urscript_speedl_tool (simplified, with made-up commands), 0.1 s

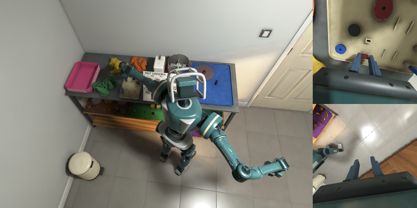R 717 1430 295, 0 100 0, 80 0 -59, 33. L -370 1537 1254, -1 100 -1, -13 -1 -99, 23. Base. Camera 1578, -4 85 52, 100 4 0

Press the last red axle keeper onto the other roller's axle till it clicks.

right: speedl(in_tool([0.000, 0.000, 0.000, 0.00, 0.00, 0.00]), a=5)
right: rq_move(178)
left: speedl(in_tool([0.065, -0.025, -0.110, 0.00, 0.00, 0.00]), a=5)
left: rq_move(255)
set_base([0.000, 0.000, 0.00])
